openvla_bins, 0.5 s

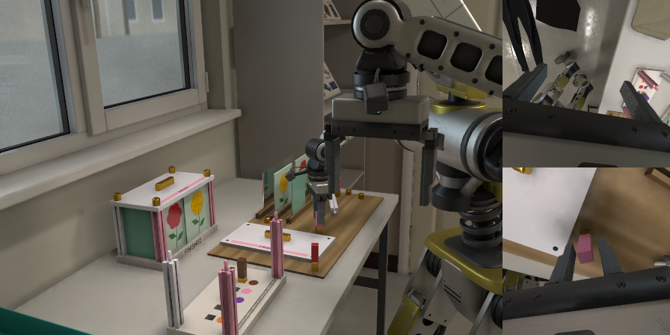R 204 149 1487, 5 96 28, -15 -27 95, 34. L 166 28 650, 5 96 28, -86 -10 50, 110. Base. Camera 626, -4 -96 -28

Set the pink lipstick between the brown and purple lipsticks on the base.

128 129 128 128 128 128 0 128 128 128 128 128 128 255 128 128 128
